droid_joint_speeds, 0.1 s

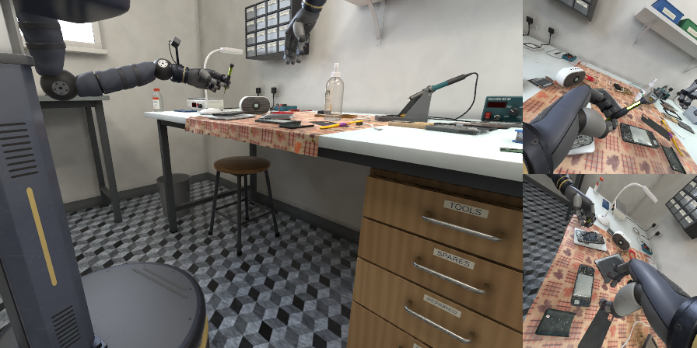R joints 102 70 -114 100 115 -44 -38, 520 -305 959, 1 1 -100, 58 82 2, 32, tips 15 23 124, 24 70 126, 6 70 125, -10 40 66, -21 39 59. L joints 7 12 -25 103 46 -32 37, 524 -29 891, 12 -91 -40, -99 -7 -14, 7, tips 15 -36 124, 24 -59 125, 7 -58 125, -10 -43 56, -22 -41 51. Torso joints 704. Base. Camera -283 -670 856, 82 49 -29, 52 -86 0

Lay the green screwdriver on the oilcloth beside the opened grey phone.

[-0.01, 0.05, 0.01, -0.08, 0.08, -0.11, -0.17, 0.66, 0.000, 0.000, 0.000, 0.000, 0.000, 0.000, 0.000, 0.000, 0.000, 0.000, 0.000, 0.000, 0.000, 0.000, 0.000, 0.24, 0.00, -0.21, 0.12, -0.51, -0.54, 0.13, 1.00, 0.000, 0.000, 0.000, 0.000, 0.000, 0.000, 0.000, 0.000, 0.000, 0.000, 0.000, 0.000, 0.000, 0.000, 0.000, -0.001, 0.000, 0.000, 0.00]
